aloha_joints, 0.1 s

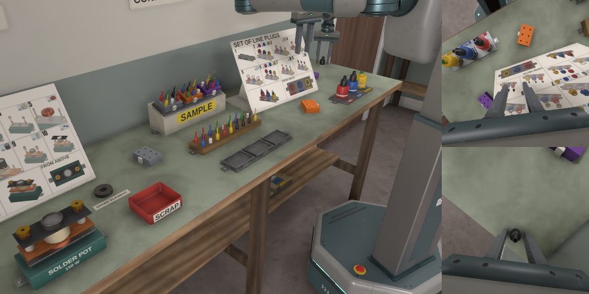R joints 73 21 -89 43 -97 75 -118, 779 -264 16, 0 0 -100, 63 78 0, 46. L joints 83 33 -86 117 84 -93 84, 519 118 197, 0 0 -100, 0 100 0, 41. Torso joints 774. Base. Camera -701 1177 651, 75 -41 -52, -47 -88 0
[1.449, 0.584, -1.505, 2.050, 1.472, -1.616, 1.465, 0.32, 1.274, 0.366, -1.554, 0.755, -1.697, 1.305, -2.061, 0.36, 0.774, 0.000, 0.000, 0.000]

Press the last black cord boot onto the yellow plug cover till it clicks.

[1.449, 0.584, -1.505, 2.050, 1.472, -1.616, 1.465, 0.32, 1.273, 0.365, -1.555, 0.755, -1.698, 1.304, -2.061, 0.15, 0.774, 0.000, 0.000, 0.000]
